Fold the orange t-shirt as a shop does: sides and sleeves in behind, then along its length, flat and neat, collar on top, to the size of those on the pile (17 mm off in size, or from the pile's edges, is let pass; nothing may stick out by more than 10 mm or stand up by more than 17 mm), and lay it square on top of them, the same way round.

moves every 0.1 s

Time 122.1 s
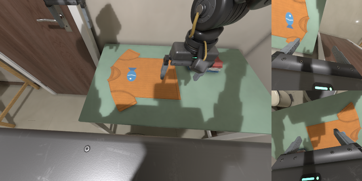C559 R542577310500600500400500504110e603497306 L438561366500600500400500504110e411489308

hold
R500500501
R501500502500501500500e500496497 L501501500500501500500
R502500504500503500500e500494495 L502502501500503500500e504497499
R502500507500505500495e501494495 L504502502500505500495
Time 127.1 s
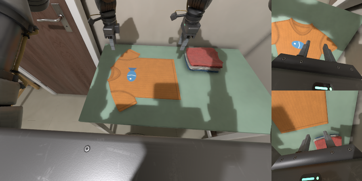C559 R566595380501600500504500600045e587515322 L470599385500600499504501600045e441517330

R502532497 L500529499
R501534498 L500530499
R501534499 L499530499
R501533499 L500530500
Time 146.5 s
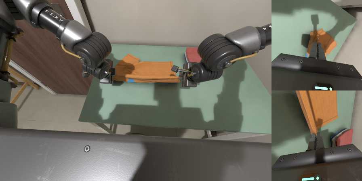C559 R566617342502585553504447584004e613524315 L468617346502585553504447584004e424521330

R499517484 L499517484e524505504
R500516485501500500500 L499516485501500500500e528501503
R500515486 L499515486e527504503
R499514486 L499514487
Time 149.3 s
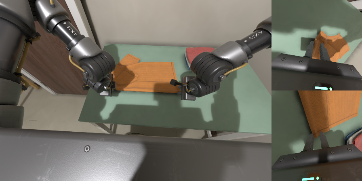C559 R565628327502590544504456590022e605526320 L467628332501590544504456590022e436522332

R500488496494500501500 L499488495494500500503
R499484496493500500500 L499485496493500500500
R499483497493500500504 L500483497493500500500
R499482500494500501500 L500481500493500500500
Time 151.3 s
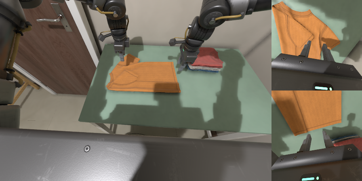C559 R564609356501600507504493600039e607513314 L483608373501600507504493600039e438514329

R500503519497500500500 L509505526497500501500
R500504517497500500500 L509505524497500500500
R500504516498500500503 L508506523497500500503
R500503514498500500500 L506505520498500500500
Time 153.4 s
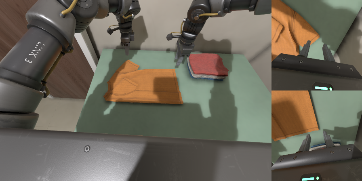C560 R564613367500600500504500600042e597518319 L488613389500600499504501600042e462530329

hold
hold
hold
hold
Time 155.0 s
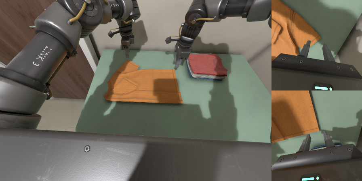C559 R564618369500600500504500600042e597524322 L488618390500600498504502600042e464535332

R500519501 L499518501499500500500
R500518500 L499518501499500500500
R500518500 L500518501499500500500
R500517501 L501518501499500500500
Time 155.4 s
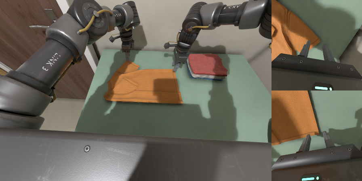C559 R564625369500600500504500600042e597529324 L488625390500600497504503600042e466542332

R500516500 L500517501
R500514500 L500514500
R500511499 L500511500
R500508500 L500508500
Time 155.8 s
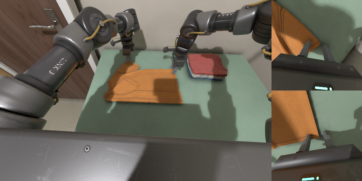C559 R564632369500600500504500600042e597533325 L488632391500600496504504600042e467547332

R500505500 L500505500
L500502501
hold
L500501500
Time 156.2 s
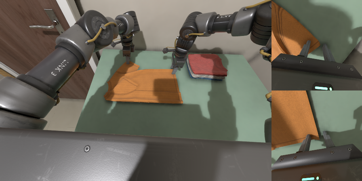C559 R564633369500600500504500600042e597534325 L488633391500600496504504600042e468549332

hold
hold
R500501499500500500496 L500501500500500500496
R500501499500500500492 L500501500500500500492
R500501499 L500501499
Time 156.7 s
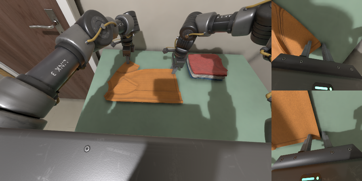C559 R564633369500600500504500600034e597534325 L488633391500600496504504600034e468549332

R500501499501500500495 L500501499500500500495
R500501499
R500501499500500500495 L500501500500500500494
R500502498
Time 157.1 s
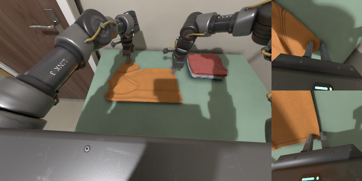C559 R564633368500600500504500600024e597534325 L488633390500600496504504600024e467548332

R500502498500500500496 L500501500501500500497
hold
R500501499500500500497 L500502500501500500495
hold
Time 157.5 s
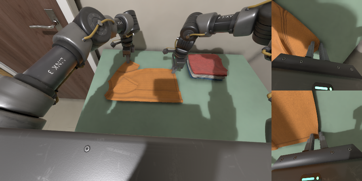C559 R564633368500600500504500600017e598534325 L488633390500600497504503600017e466547332

R500502499500500500495 L499502500500500500496
R500502498 L499502499
R500501498500500500496 L500502499500500500496
hold
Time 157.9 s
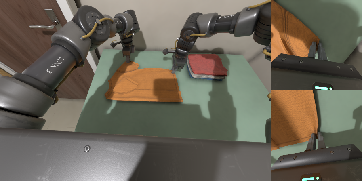C559 R564633367500600500504500600009e598534325 L488633390500600497504503600009e465547333

R500502499500500500497 L500502500500500500497
R500502498
R500501498500500500495 L499502499
hold
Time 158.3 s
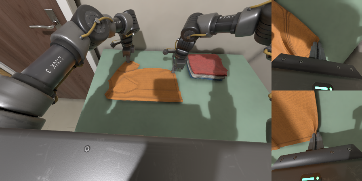C559 R564633366500600500504500600002e599534325 L488633390500600497504503600004e465546333

R500502499 L500502499501500500500
L500502499
R500501498
L499502500500500500495
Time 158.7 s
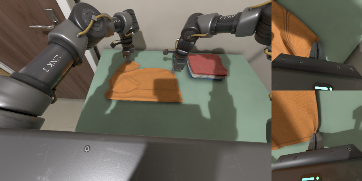C559 R564633366500600500504500600002e599534324 L488633389500600498504502600003e464545333

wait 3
R500502500
hold
hold
R500500500 L500500499
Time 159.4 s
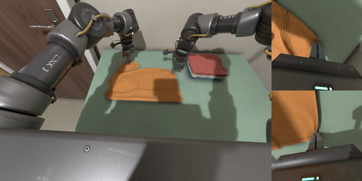C559 R564633366500600500504500600002e599534324 L488633389500600498504502600002e463545333

R500499500 L500498499
R500498500 L500495500
R500497499 L500492500e501499499
R500496499 L500489499
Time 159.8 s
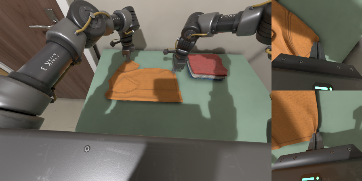C559 R564632365500600500504500600002e599533324 L488631389500600498504502600002e463544333

R500495500 L499488498
R499494500 L499485498
R499493499 L500483496
R500493498 L500481495
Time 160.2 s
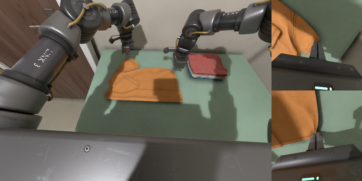C559 R564629365500600500504500600002e599531323 L488624388500600498504502600002e461540333

R501492497 L500480493
R500492497 L499479492501500500500
R500492496 L499478489
R499492495 L499478487
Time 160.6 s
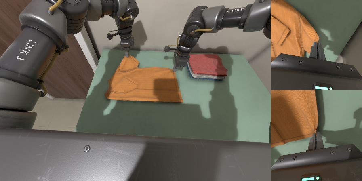C559 R564626364500600500504500600002e601529323 L488615384500600499504501600002e455531333

R499491495 L499478484501500500500
R499491494501500500500 L499479482502500500500e479475497
R500492493503500500500 L498479479502500500500e477474495
R500492492504500500500 L498481476503500500500e475477495
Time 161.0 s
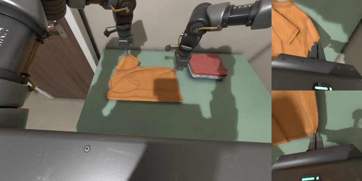C559 R564623361501600503504497600002e603526321 L488607376500600503504497600002e447521331

R500493491505500500500 L499482474505500500500
R499494490507500500500 L499485472506500500500
R499496490508500500500 L499489470507500499500
R499496490509500500500 L498492469508500499500
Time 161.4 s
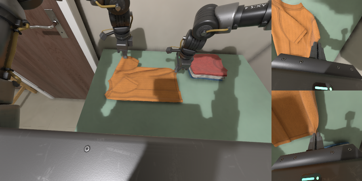C559 R564621357500599513504487599002e608524318 L487601364501599513504487599002e436514329

R499497489510500499500 L498494468508500500500
R499498488510500499500 L498498467509500500500e489489494
R500500489510500500500 L498501467509500500500e494491495
R500501490511500500500 L499505468509500499500e499494497
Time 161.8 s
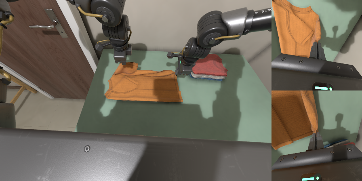C559 R563620353501596528504472596002e612523316 L487600351501597526504474596002e430510327

R500502490511500499500 L499508469509500499500
R499503490510500499500 L498511471509501500500
R499505491510500499500 L498513473509501500500e521496499
R500506492509500499500 L499516476508500500500e526496499
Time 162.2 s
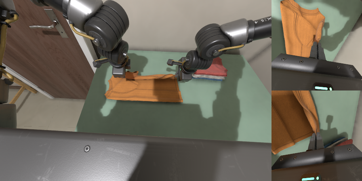C559 R563622349502591542504458591002e613525316 L486605339502592539504461592002e435509327

R501506492508500499500 L500517477507500500500e531500500
R500506493507500500500 L500518480506500500500e535501499
R499506494506500500500 L499519483505500500500e538500496
R499507495505500500500 L499519486504500500500e536505497
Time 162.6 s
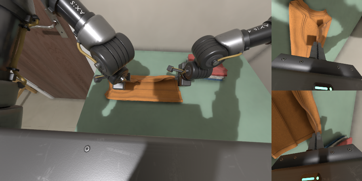C559 R563624346502586550504450586002e611527317 L486613331502589546504454589002e449508326

R500507496504499500500 L499519488504500500500
R500506497503500500500 L499518491
R500506498503500499500 L499517493502500500500
R499505498 L499516495
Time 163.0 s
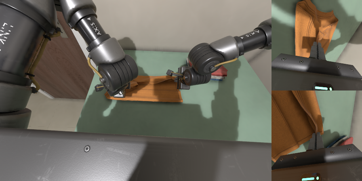C559 R563626345502584554504446584002e609530319 L485620328502587549504451587002e460514327

R499505498 L499515496501500500500
R500504499 L500513497
R501504500 L500511497
R500503500 L500509499
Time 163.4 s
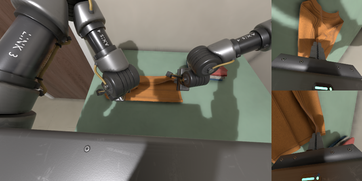C559 R563629344503584554503446584002e608532320 L485626326502587550504450587002e465520327

R500502500 L500507500
R500501500 L500505500
R500501500 L500503500
hold
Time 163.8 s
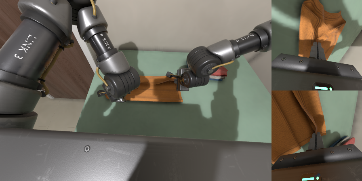C559 R563629344503584554503446584002e609533320 L486628326502587550504450587002e466523328

hold
hold
R500500498 L500500499
R500500497
R500501495e497497501 L500500498
